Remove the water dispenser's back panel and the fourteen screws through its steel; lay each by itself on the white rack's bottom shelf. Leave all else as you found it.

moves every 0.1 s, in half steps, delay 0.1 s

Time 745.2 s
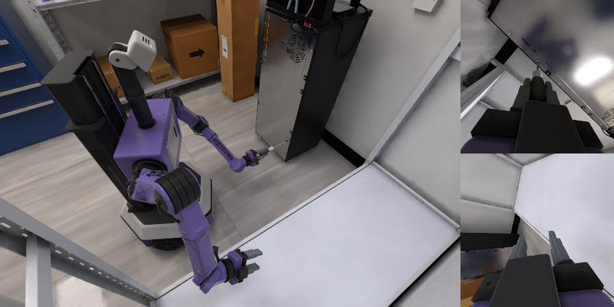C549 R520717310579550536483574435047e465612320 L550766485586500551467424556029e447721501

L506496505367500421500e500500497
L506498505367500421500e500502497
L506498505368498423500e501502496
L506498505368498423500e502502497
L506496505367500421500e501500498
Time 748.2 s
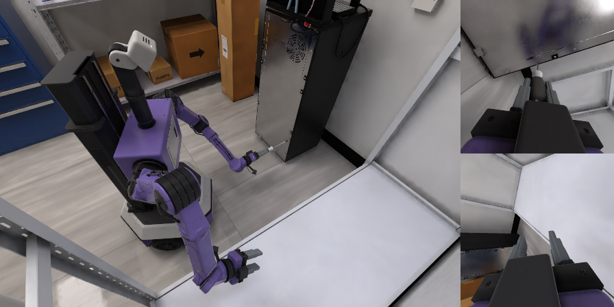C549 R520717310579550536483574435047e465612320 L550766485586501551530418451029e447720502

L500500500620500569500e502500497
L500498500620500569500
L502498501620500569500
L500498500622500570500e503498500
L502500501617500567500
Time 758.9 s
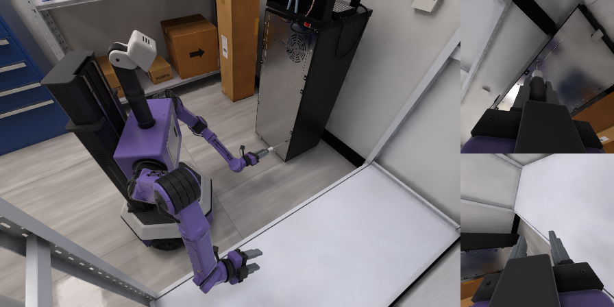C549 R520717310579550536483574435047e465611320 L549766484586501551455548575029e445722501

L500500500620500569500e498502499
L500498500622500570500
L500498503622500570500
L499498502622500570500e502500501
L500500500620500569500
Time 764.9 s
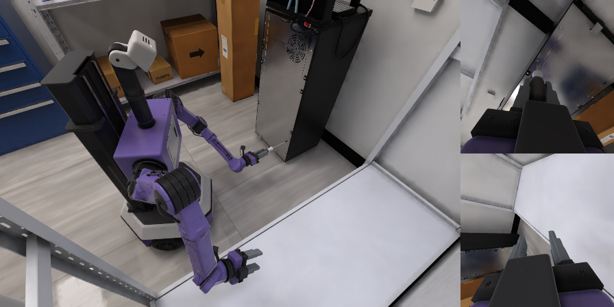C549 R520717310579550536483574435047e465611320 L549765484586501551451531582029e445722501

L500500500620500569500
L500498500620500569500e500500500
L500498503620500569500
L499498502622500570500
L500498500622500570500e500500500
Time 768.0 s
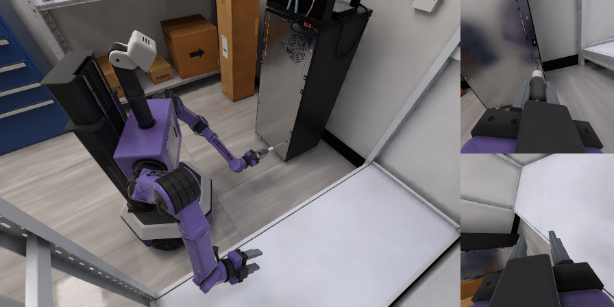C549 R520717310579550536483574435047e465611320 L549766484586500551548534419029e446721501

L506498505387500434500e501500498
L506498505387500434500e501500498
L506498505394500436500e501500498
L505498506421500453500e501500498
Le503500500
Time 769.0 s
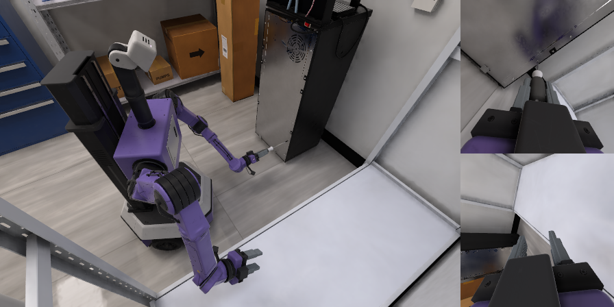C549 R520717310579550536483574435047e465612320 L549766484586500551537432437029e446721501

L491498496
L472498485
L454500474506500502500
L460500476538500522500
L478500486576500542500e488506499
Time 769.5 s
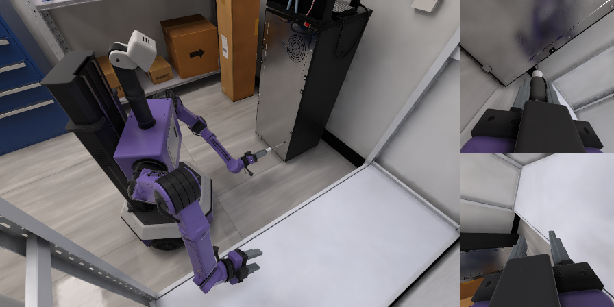C549 R520717310579550536483574435047e465611320 L546766483586500551538432437029e444722502

L494498495606500562500e495504496
L500498500614500565500e498504496
L502498501587500550500
hold
hold
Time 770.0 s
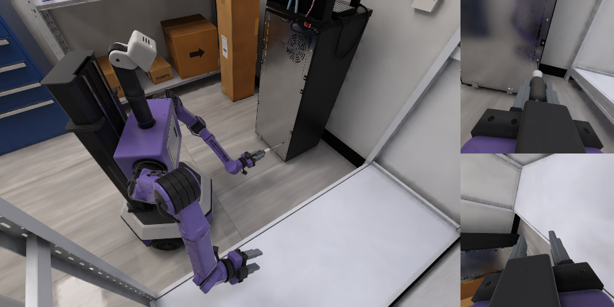C549 R520717310579550536483574435047e465612320 L543765481586500551551495414029e443723502

hold
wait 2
R500498500
R500492500e500492500 L500492500e500494497
R500480500e500480500 L500480500e500480497
R500464500e500464500 L500464500e501464498
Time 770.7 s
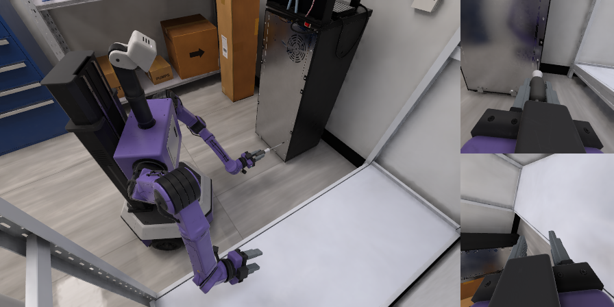C549 R520717310579550536483574435047e465611320 L543765481586500551551505414029e443722502

R500448500e498450503 L500448500e502452501
R500434500e496438509 L500432500e500444507
R497432500e497436508 L500432500e499442504
R497434500e496438505 L500434500e500442503
R498444499e500444500 L500442500e501444498
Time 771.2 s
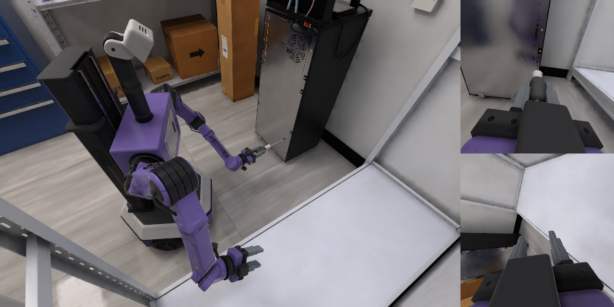C549 R520706310579550536483574435047e465602321 L543755481586500551551505414029e443714503

R500446500e501446498 L500444500e501444498
R500444500e500444500 L500442500e501444498
R500444500e500444500 L500444500e501444498
R500442500e500444500 L500442500e501444498
R500442500e500444500 L500442500e501444498
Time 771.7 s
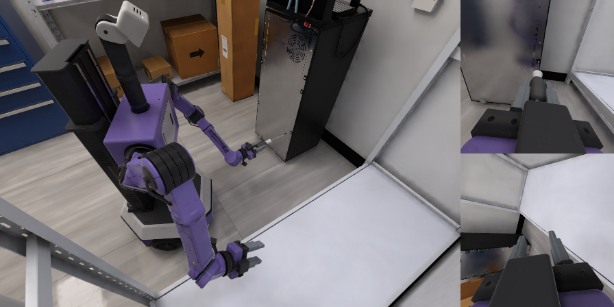C549 R520695310579550536483574435047e465590322 L543744481586500551551505414029e443702503

R500444500e501444498 L500444500e501444498
R500448500e501446496 L500448500e501444496
R500456500e504452491 L500456500e501446491
R500470500e504466491 L500470500e501460491
hold
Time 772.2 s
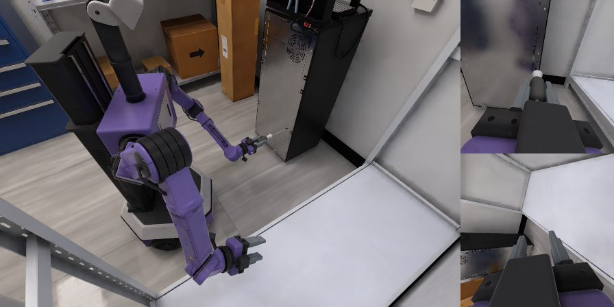C549 R520684310579550536483574435047e465579321 L543733481586500551551505414029e443691502

hold
hold
hold
L500496500
L503490502
L511480505e518486516
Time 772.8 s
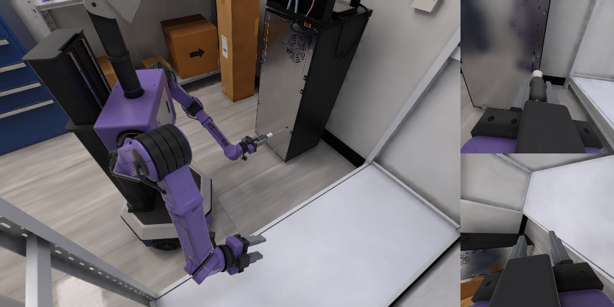C549 R520682310579550536483574435047e465577320 L543731481586500551551505414029e443688501

L513476507e525480520
L511480505e523482516
hold
hold
hold
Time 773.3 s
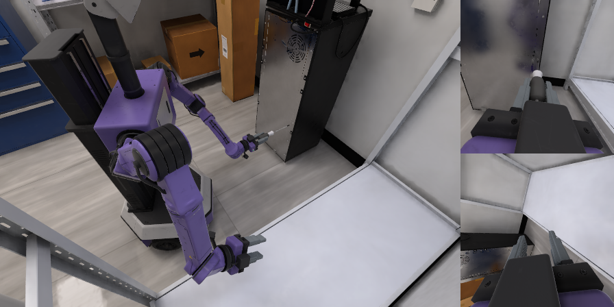C549 R520682310579550536483574435047e465577320 L545728482586500551551505414029e446686504

hold
L511498508
L524496515
L529496518
L524498515
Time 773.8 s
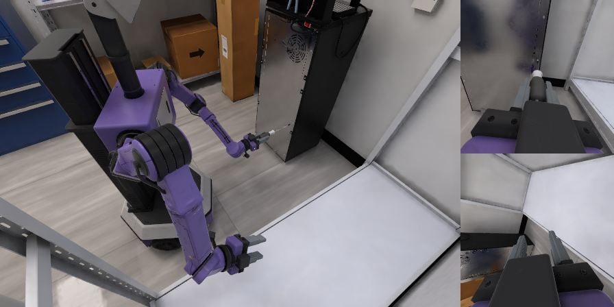C549 R520682310579550536483574435047e465577320 L547728483586500551551505414029e447685504

L516498512
L511498505
L508498503
L505500504
L503500502
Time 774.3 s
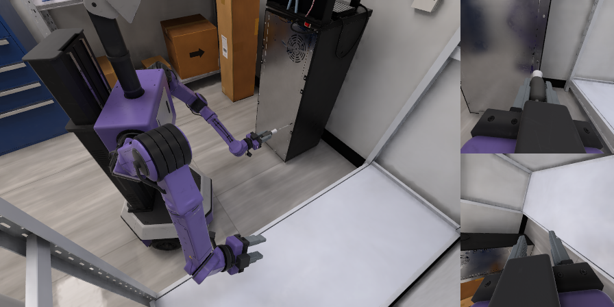C549 R520682310579550536483574435047e465577320 L550727485586500551551505414029e449684504

hold
hold
L502500501
L502502501
hold
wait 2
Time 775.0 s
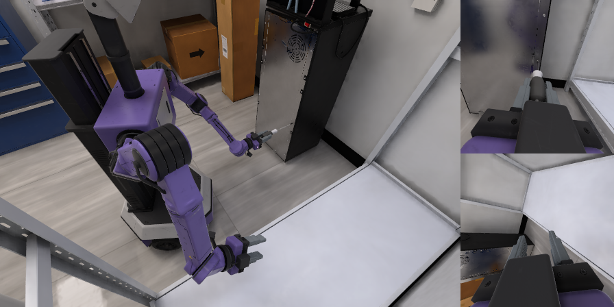C549 R520682310579550536483574435047e465577320 L551728485586500551551505414029e449684504

L502500501
L503498502
L505498504494500495500
L505498504462500478500
L506498505430500460500e497504498
L506498505434500462500
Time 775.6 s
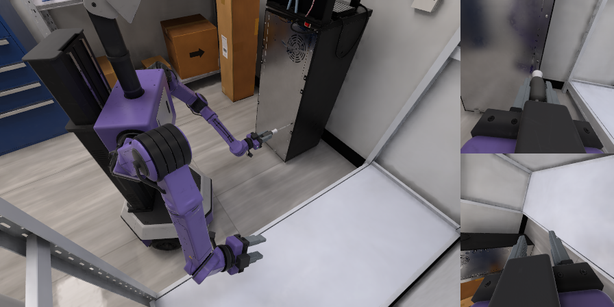C549 R520682310579550536483574435047e465577320 L551728485586500551551494414029e449684504

L506498505457500474500
hold
hold
L506498505497500498500
hold
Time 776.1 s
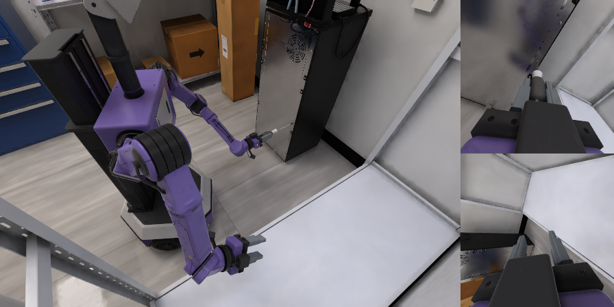C549 R520682310579550536483574435047e465577320 L551728485586500551548466419029e448685503

hold
L506498505460500476500
L508498506422500454500
L508498506391500436500e498500499
L508498506378500430500e497502498
L506498505375500427500e496504499
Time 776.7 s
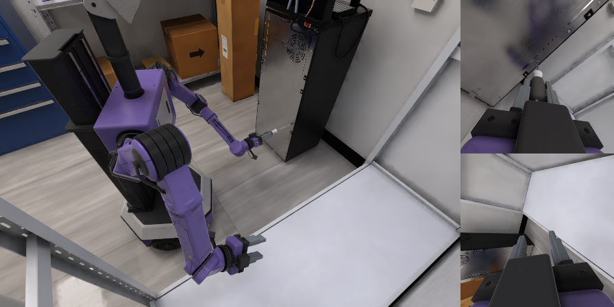C549 R520682310579550536483574435047e465577320 L551728485586500551539435435029e449685503

L506498505373500426500e497502498
L506498505372500425500e497502500
L505498506372500425500e498502499
L506500505372500425500e498502499
L506500505373500426500e498502499
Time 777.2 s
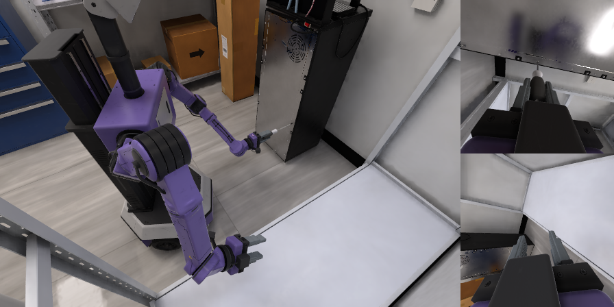C549 R520682310579550536483574435047e465577320 L551728485586500551494401511029e447686503

L506498505373500426500e500502497
L506498505372500425500e498502499
L506498505372500425500e498500499
L506498505372500425500e500502497
L506498505372500425500e500500497
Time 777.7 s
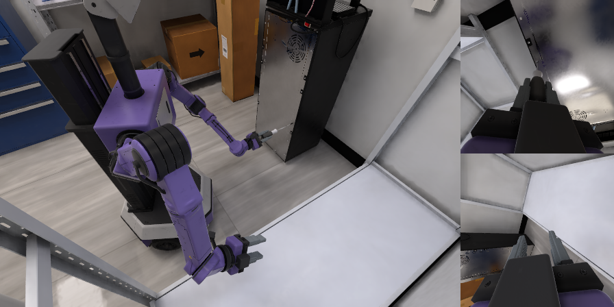C549 R520682310579550536483574435047e465577320 L551728485586500551454457578029e446686502

L506498505372500425500e501500498
L506498505372500425500e501500498
L506498505372500425500
L506498505373500426500e498502499
L506498505380500431500e498502499
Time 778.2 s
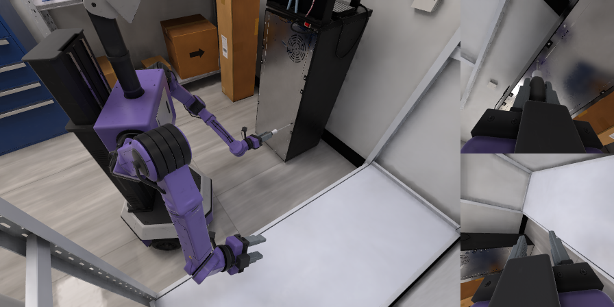C549 R520682310579550536483574435047e465577320 L551728485586500551457553573029e446687502

L500498503418500453500
L497498500464500479500
L497500500503500502500
L497500500530500517500
L498500499560500536500
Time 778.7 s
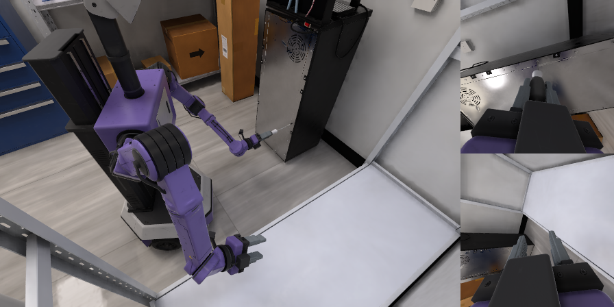C549 R520682310579550536483574435047e465577320 L551728485586500551478590538029e445687502

L500498500589500551500e500500500
L500498500608500563500
L500500500616500569500
L502500501619500568500e502498501
L502500501620500569500
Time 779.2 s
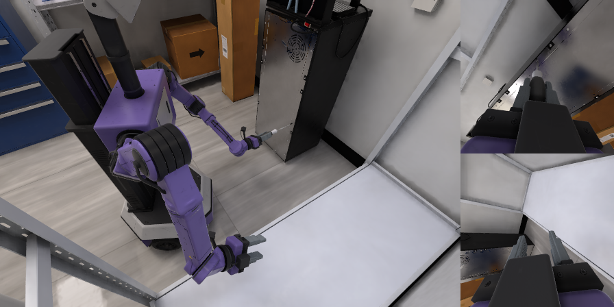C549 R520682310579550536483574435047e465577320 L550728485586500551454544577029e446686503

L500500503620500569500
L502500501622500570500e502500501
L502500501622500570500
L500500500622500570500
L498498499620500569500e501498498
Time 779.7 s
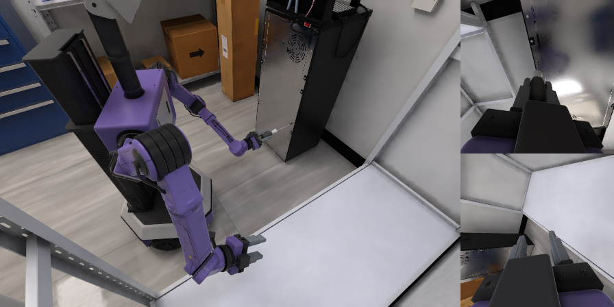C549 R520682310579550536483574435047e465577320 L551728485586500551455452576029e446686503

L500498500619500571500
L500498500620500569500
L502500501622500570500e503500500
L500500503622500570500
L500500503622500570500
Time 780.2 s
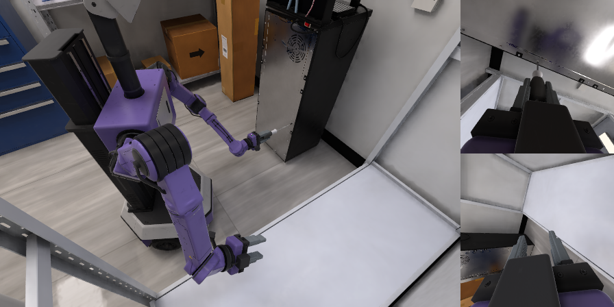C549 R520682310579550536483574435047e465577320 L550728485586500551494401510029e447685503

L502498501620500569500e502498501
L500498500620500569500
L500498500620500569500
L498500499620500569500e503498500
L500500500622500570500
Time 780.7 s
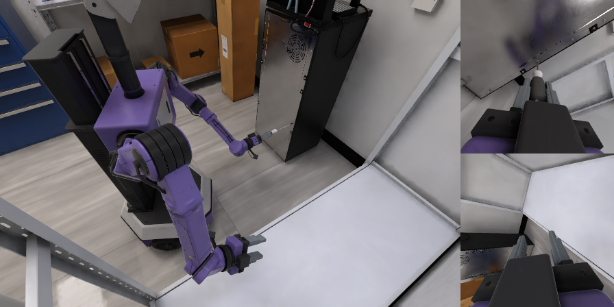C549 R520682310579550536483574435047e465577320 L550728485586500551538433436029e448685504

L502500501622500570500
L502498501622500570500e503498500
L502498501616500569500
L503498502595500556500
L506500505570500540500
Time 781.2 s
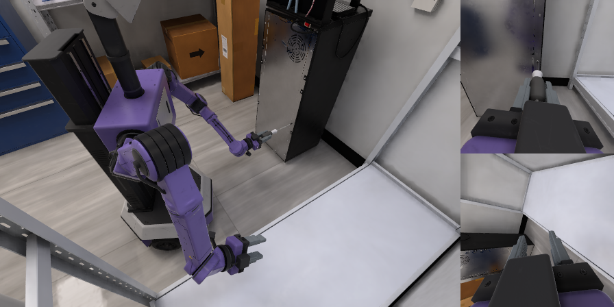C549 R520682310579550536483574435047e465577320 L550728485586500551550523416029e448684504

L505500504541500522500
hold
hold
hold
hold
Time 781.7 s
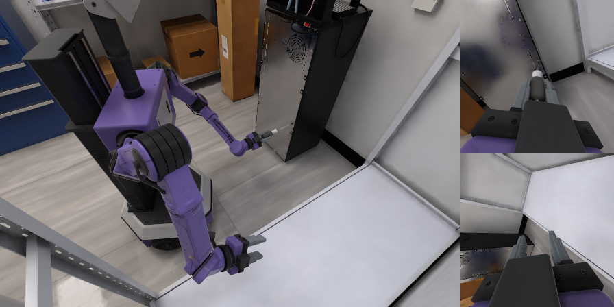C549 R520682310579550536483574435047e465577320 L551728485586500551542556429029e449684504

L505498504460500476500e497504498
L506498505419500454500
L506498505387500434500
L506500505375500427500e497504498
L506500505370500424500e495504496
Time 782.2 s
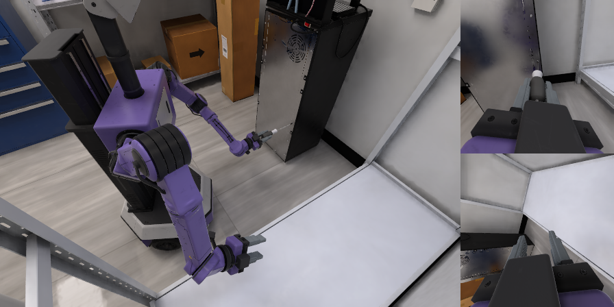C549 R520682310579550536483574435047e465577320 L551728485586500551550523416029e449684504

L506498505368500423500e495506496
L506498505367500421500e497504498
L506498505367500421500e498502499
L506498505367500421500e498502499
L506498505367500421500e498502499
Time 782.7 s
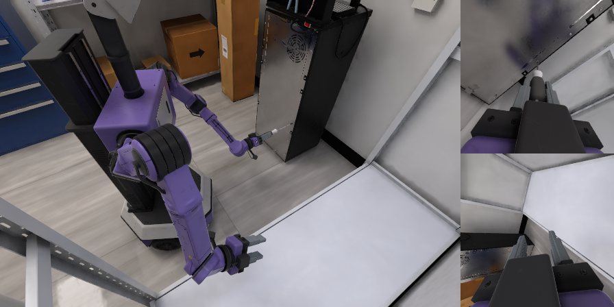C549 R520682310579550536483574435047e465577320 L551728485586500551536429439029e448685503

L506498505368500423500e497502498
L506498505368500423500e498502499
L506498505368500423500e498500499
L506498505367500421500e500500497
L506498505367500421500e500500497
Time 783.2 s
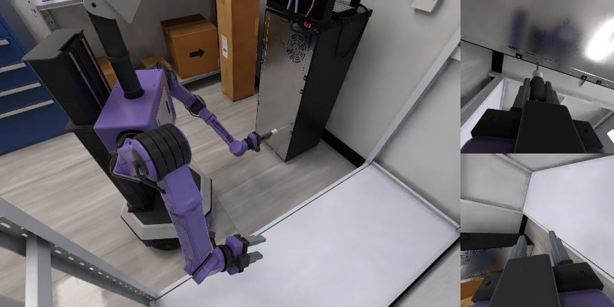C549 R520682310579550536483574435047e465577320 L551728485586500551488403520029e447686503

L506498505367500421500e500502497
L506498505367500421500e500502497
L506498505367500421500e500502497
L506498505366500423500e500500497
L506498505367500424500e500500497
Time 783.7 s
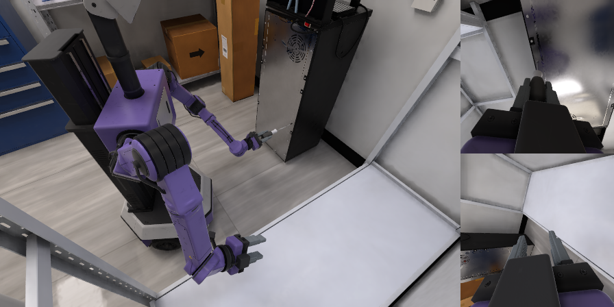C549 R520682310579550536483574435047e465577320 L551728485586500551451471582029e446687502

L506498505368500423500e500500497
L506500505368500423500e501502498
L506500505367500421500e501502498
L506498505375500427500
L502498501413500450500
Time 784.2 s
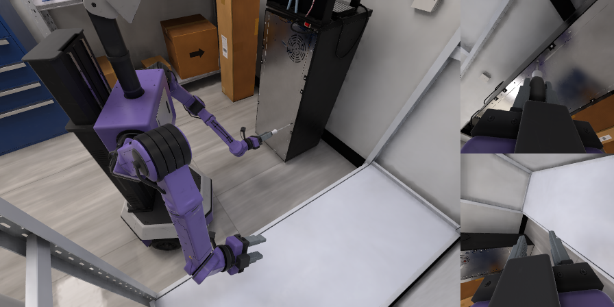C549 R520682310579550536483574435047e465577320 L551728485586500551462567564029e445687502

L497498500459500478500
L497498500502500501500
L497500500529500518500
L498500499560500536500e498502496
L498500499587500550500
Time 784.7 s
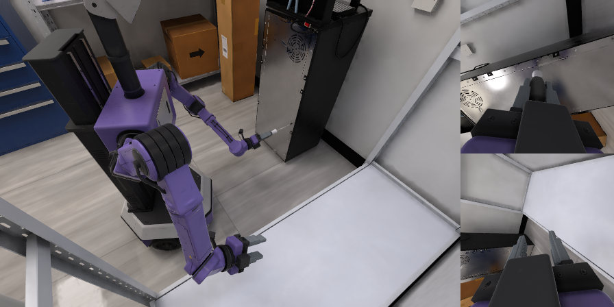C549 R520682310579550536483574435047e465577320 L550728485586500551475587542029e445687503

L498500499606500562500
L500500500615500566500e501500498
L500500500620500569500
L502500501620500569500
L502500501622500570500e502500501
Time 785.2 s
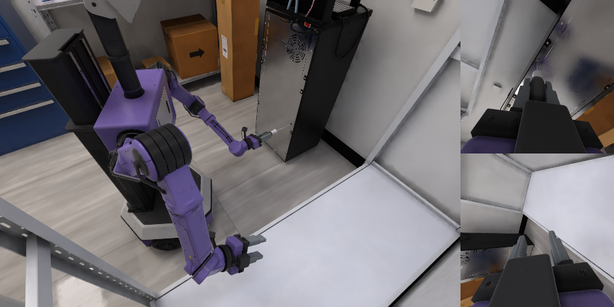C549 R520682310579550536483574435047e465577320 L550728485586500551451527583029e445687502

L500498500619500571500
L502498501621500572500
L500500500620500569500e502500501
L500500500622500570500
L499500502620500569500
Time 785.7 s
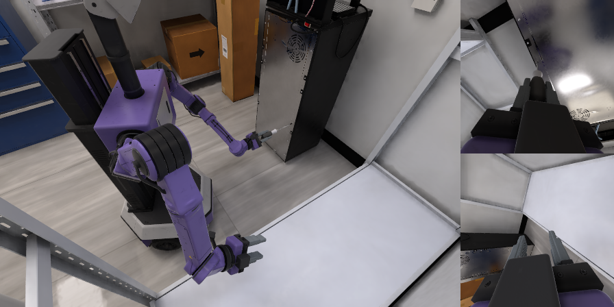C549 R520682310579550536483574435047e465577320 L550728485586500551461436567029e446686503

L500498500620500569500e501498498
L500498503620500569500
L500500500622500570500
L500500500622500570500e503500500
L502498501622500570500
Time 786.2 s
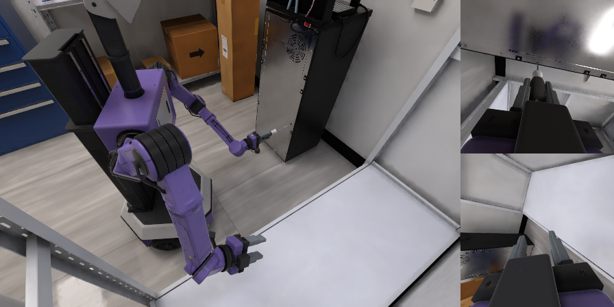C549 R520682310579550536483574435047e465577320 L550728485586500551504400494029e446686503

L500498500620500569500
L500498500620500569500e503500500
L500500500620500569500
L500500500622500570500
L502500501622500570500e503498500
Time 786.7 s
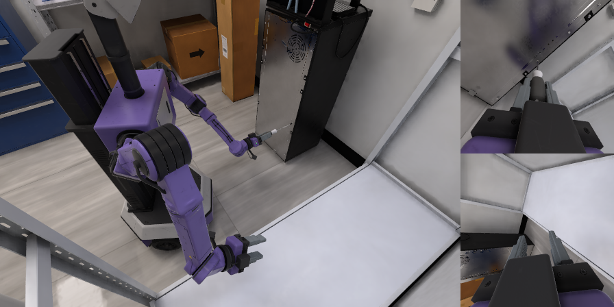C549 R520682310579550536483574435047e465577320 L550728485586500551544449426029e447685503

L500500500622500570500
L502498501616500569500
L503498502595500556500e503498500
L506498505570500540500
L505500504540500524500
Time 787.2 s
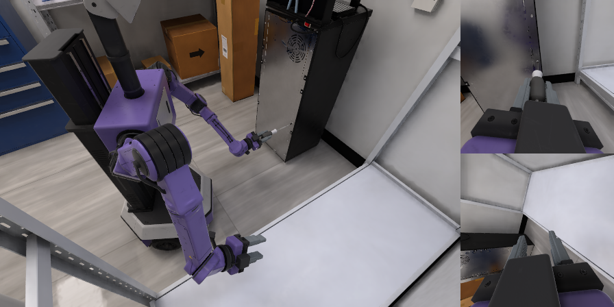C549 R520682310579550536483574435047e465577320 L550728485586500551547538420029e448685504

hold
hold
hold
hold
hold
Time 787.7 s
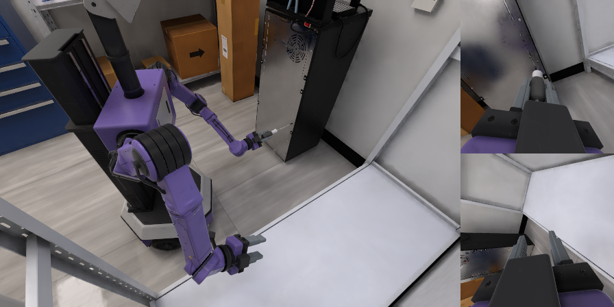C549 R520682310579550536483574435047e465577320 L551728485586500551542556429029e448685503

L505500504460500476500
L506500505421500453500e500502497
L506498505387500434500e498504499
L506498505375500427500e497504498
L506498505369500425500e498502499
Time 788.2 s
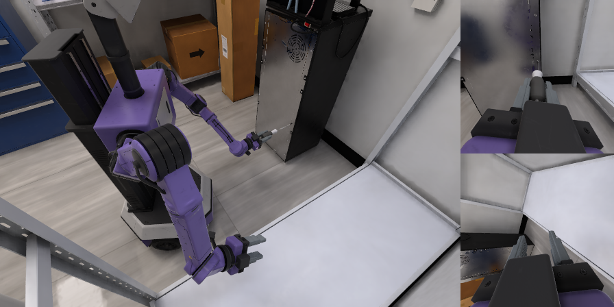C549 R520682310579550536483574435047e465577320 L551728485586500551551514415029e448685503

L506498505368500423500e498502499
L506498505367500421500e498502499
L506500505367500421500e498502499
L506498505367500421500e498502499
L506498505367500421500e498500499
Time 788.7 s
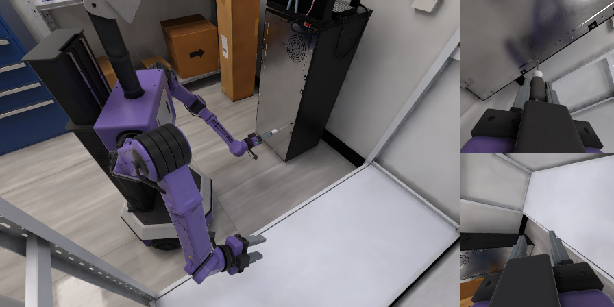C549 R520682310579550536483574435047e465577320 L550728485586500551532423446029e447686503

L506498505366500423500e498500499
L506498505366500423500e498500499
L506498505367500424500e500500497
L506500505368500423500e500502497
L506500505368500423500e500502497
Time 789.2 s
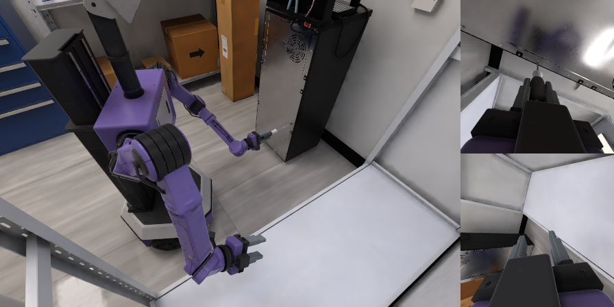C549 R520682310579550536483574435047e465577320 L550728485586500551483406529029e446686503

L506498505367500421500e500502497
L506498505366500423500e501500498
L506498505366500423500e501500498
L506498505367500421500e501500498
L506498505368500423500e501502498
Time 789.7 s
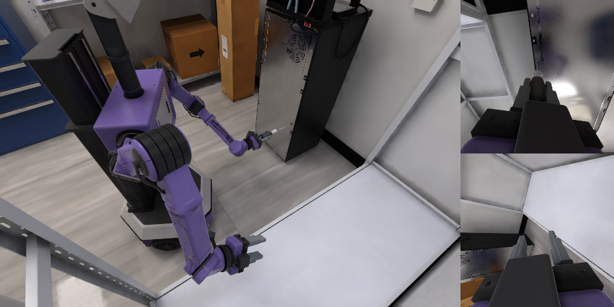C549 R520682310579550536483574435047e465577320 L550728485586500551450481584029e445687502

L506498505368500423500e501502498
L506498505367500424500
L506498505366500423500
L506498505373500426500e500500497
L502498501
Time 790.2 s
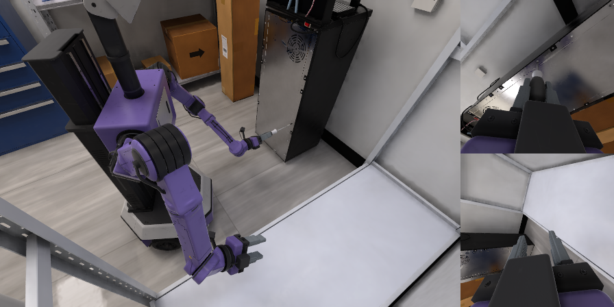C549 R520682310579550536483574435047e465577320 L550728485586500551466574558029e445687502

L497498500460500476500
L496498499502500501500
L497500500530500517500
L498500499561500534500
L500500500587500550500e501500498
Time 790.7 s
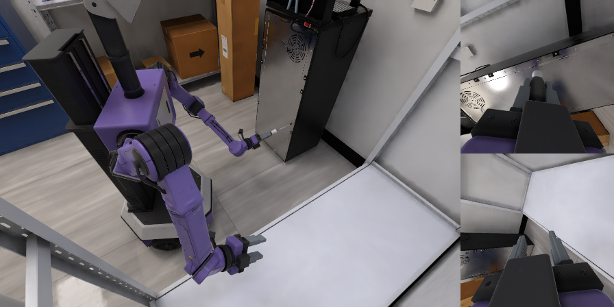C549 R520682310579550536483574435047e465577320 L550728485586500551473585545029e445687502

L500498500606500562500
L500500500614500567500
L500500500620500569500e500500500
L500500500620500569500
L500500500622500570500
